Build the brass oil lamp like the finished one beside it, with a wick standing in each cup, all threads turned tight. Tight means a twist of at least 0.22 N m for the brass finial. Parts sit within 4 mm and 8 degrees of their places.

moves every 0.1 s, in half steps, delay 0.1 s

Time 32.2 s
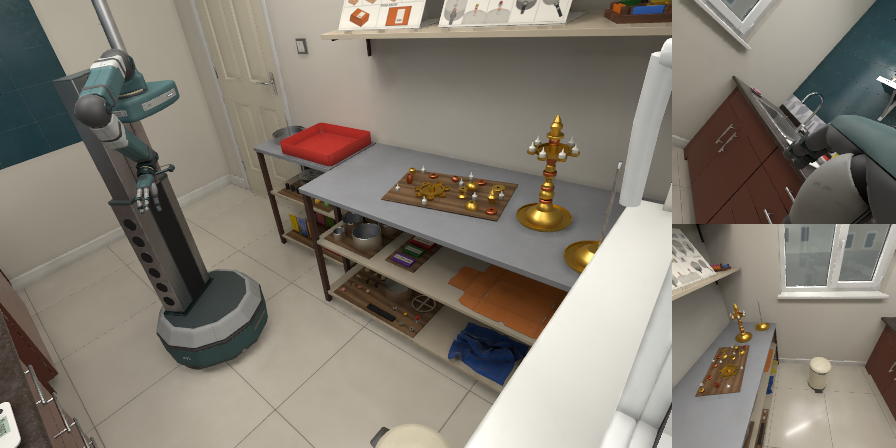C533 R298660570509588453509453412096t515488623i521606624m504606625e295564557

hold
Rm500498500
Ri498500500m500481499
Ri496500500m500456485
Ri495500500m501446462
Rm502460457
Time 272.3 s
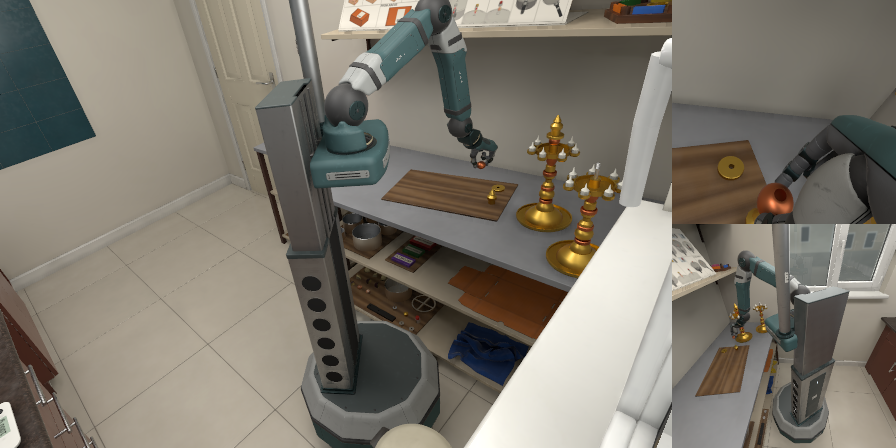C533 R602666582497595531599500510014t515527624i515567625m506544563e554533547

R519454394498522501500
R519454394498522501500
R519454394500522500500
R519454394500522500500
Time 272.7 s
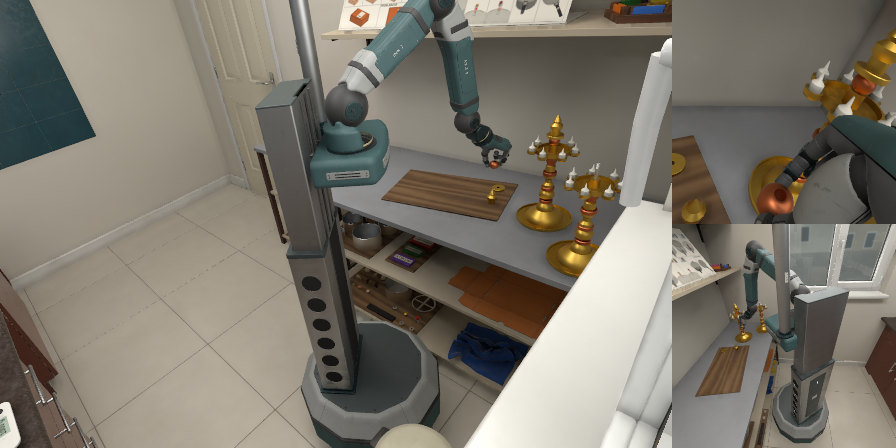C533 R606656560502595531600500493014t515527624i515567625m506544563e552523534

R519454394500524500500
R520456396500524500500
R523456396498524501500
R530454396498522501500
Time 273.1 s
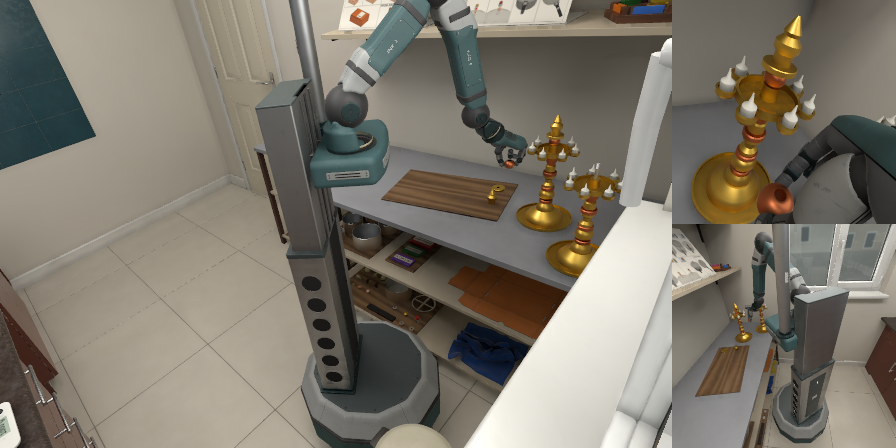C533 R611647539507595531597500476014t515527624i515567625m506544563e548515522

R537454398497522500500
R544456401499522498500
R550458403500520500500
R558460407500518500500
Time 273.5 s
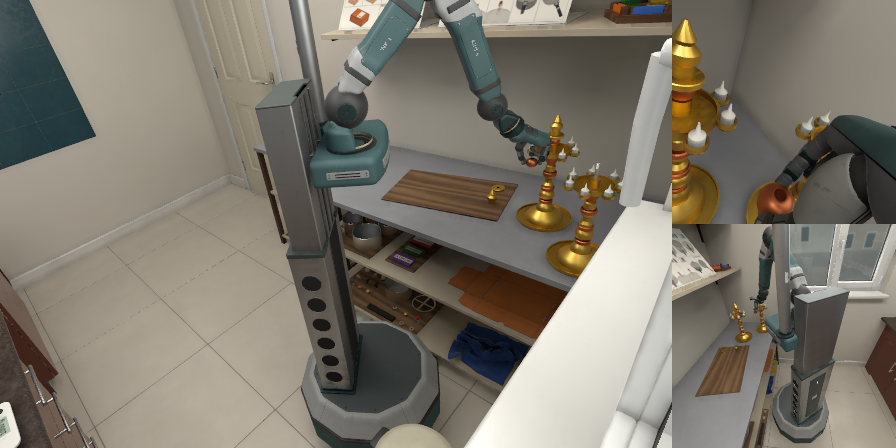C533 R621637518512595529592500461014t515527624i515567625m506544563e544511512

R564462411500518500500
R569462415500516500500
R572464419500512500500
R568468427499510498500
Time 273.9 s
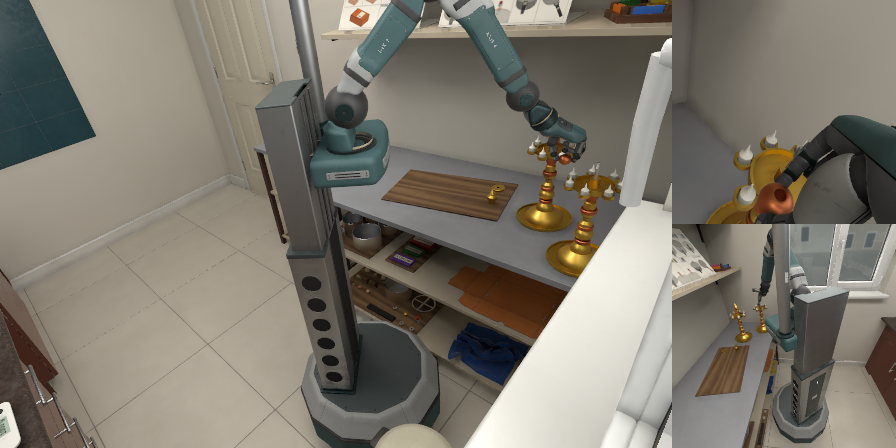C533 R636629501515595527587501450014t515527624i515567625m506544563e545512505

R563472437499508498500
R546478451499506498500
R531486467500504500500
R514492482
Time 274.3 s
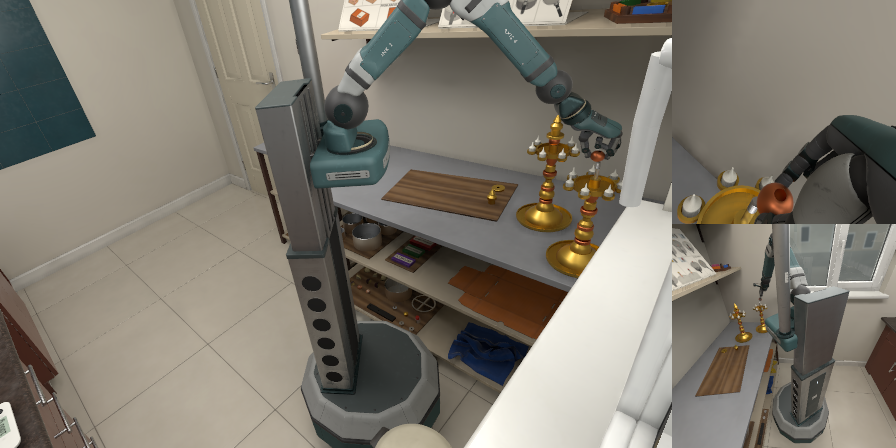C533 R646624491516595526584500446014t515527624i515567625m506544563e548516502

hold
hold
hold
R502502509
R505504516500498500500
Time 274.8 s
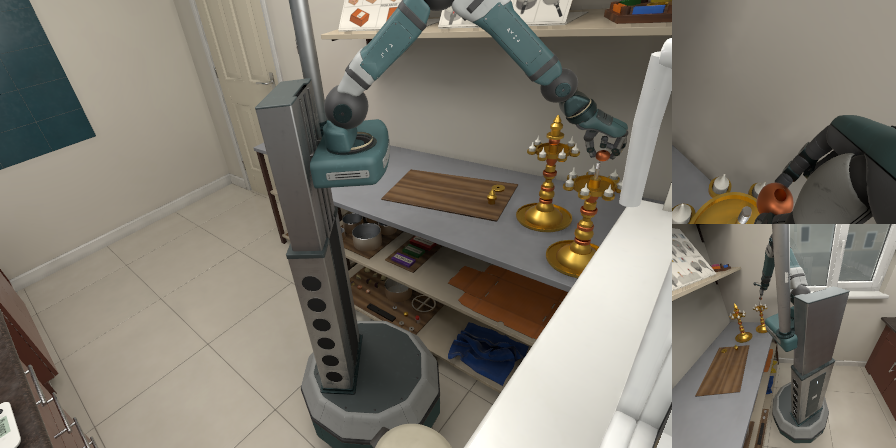C533 R647624490517595526584500446014t515527624i515567625m506544563e548516502

R505506521499496498500
R504506519
R501508512500498500500
R501508504
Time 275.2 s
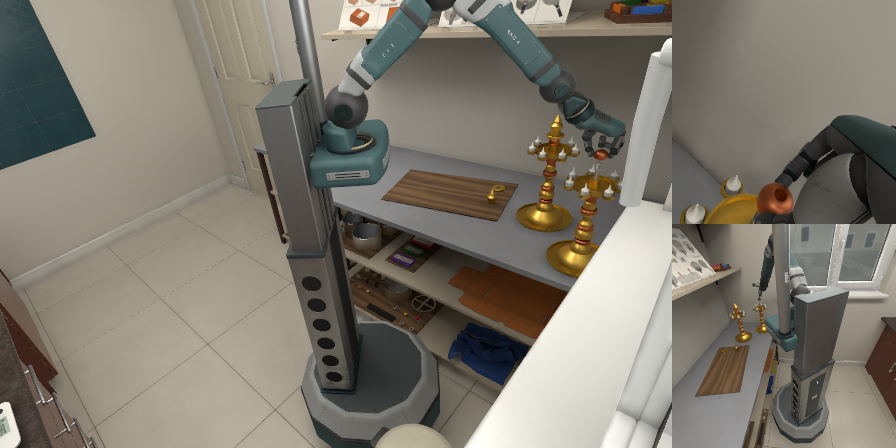C533 R648625494517595526585500448014t515527624i515567625m506544563e549517503

R501510502
R500510500
R500510500
R500510500
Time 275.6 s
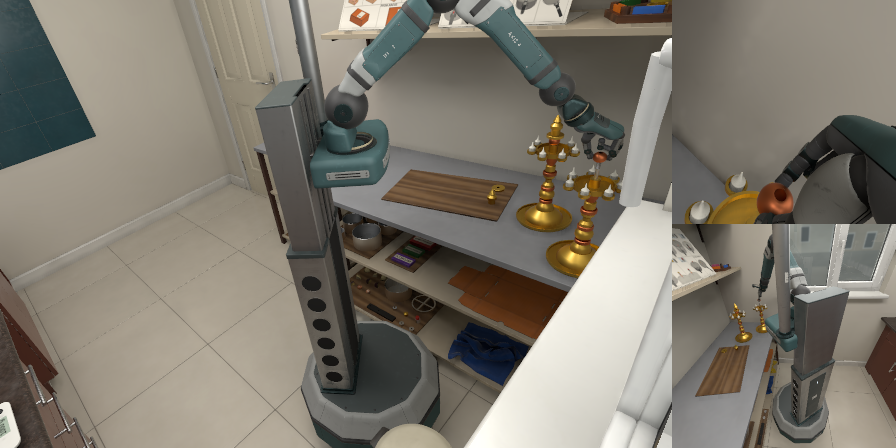C533 R648628494516595526585500448014t515527624i515567625m506544563e550518503

R500506500
hold
hold
R498510501
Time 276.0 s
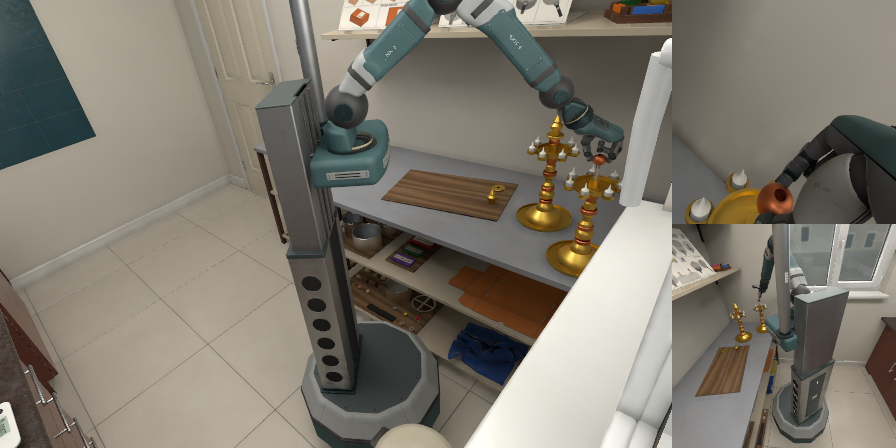C533 R648629494516595526585500448014t515527624i515567625m506544563e551518503

R500524500
R500536500
R500540500
R499534498
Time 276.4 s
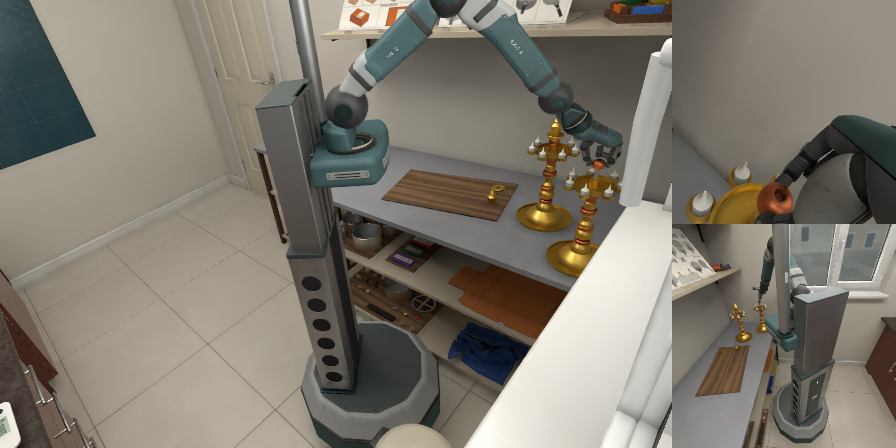C533 R648635494516595526585500448014t515527624i515568625m506544563e554522502

R497526500
R500514500
R500506500
hold
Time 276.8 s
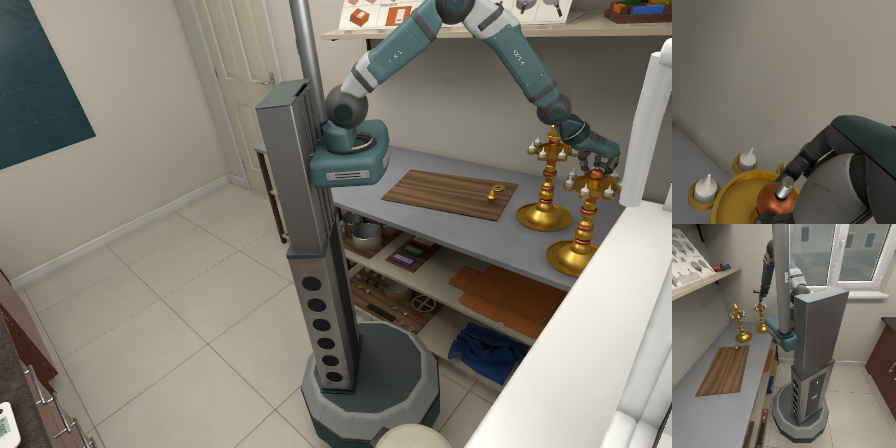C533 R648639494516595526585500448014t515527624i515568625m506544563e556524502

hold
Rt500507498i501492498
Rt500502500i500497500
Rt500499500i500501500
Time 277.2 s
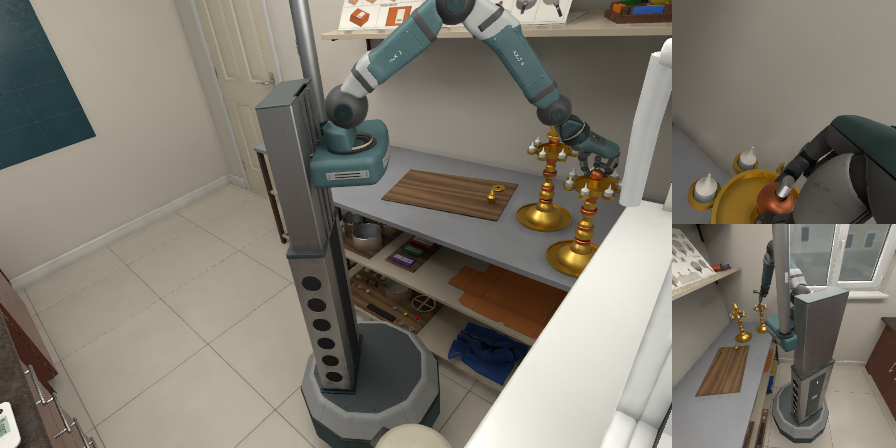C533 R648639494516595526585500448014t515527624i515568625m506544563e556524502

Rt500497500i500503500
Rt500495500i500505500
Rt500494500i500505500m500499505
Rt500496500m500499507
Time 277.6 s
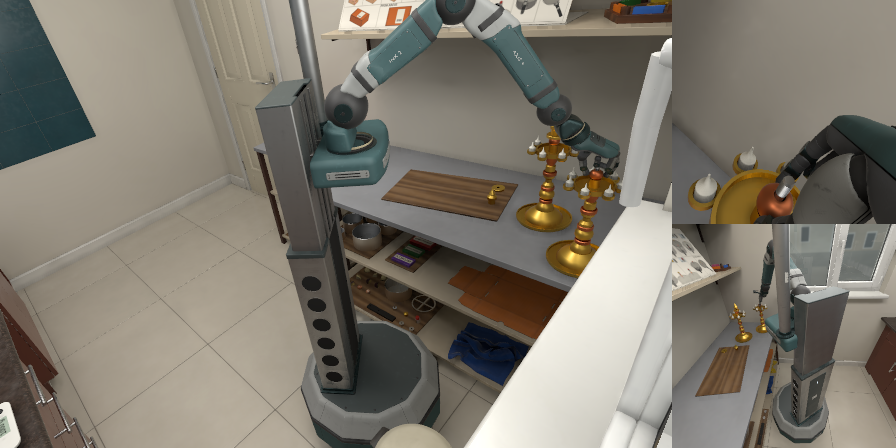C533 R648639494516595526585500448021t515523624i515572626m506544563e556524502

Rm500499507
Rm500500506
R500496500
R499490498
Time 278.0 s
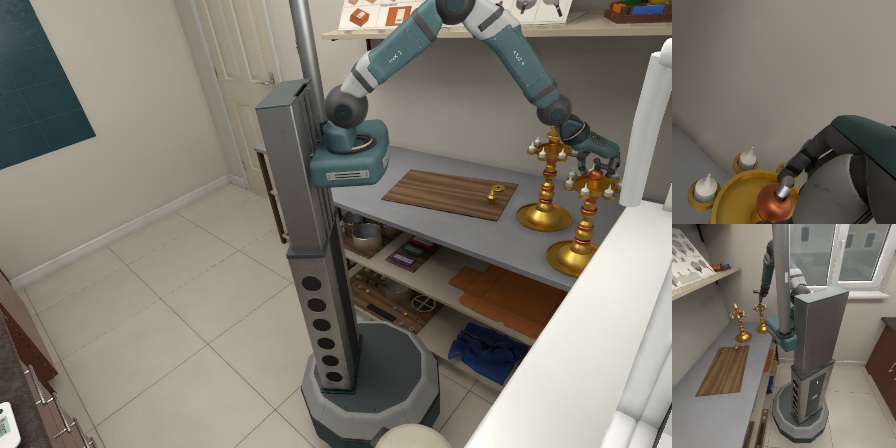C533 R648639494516595526585500448024t515520624i515574626m506543572e556524502

R496474495
R494454495500502500500m500500501
R488436501
R482432513500498500500t500494500i500505500
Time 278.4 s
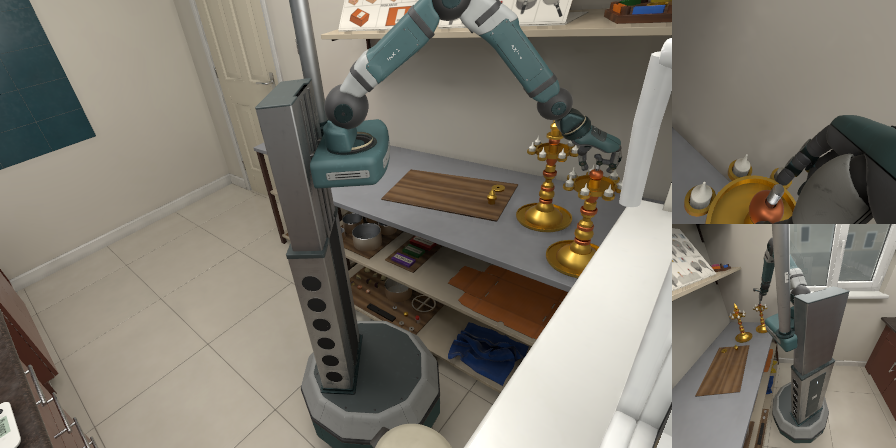C533 R647632494516595526585500447024t515520624i515575626m506543574e551518502

R471444539498490501500t500492500i500508500
R461458566495484504500
R453468584494478502500
R448472595494476502500
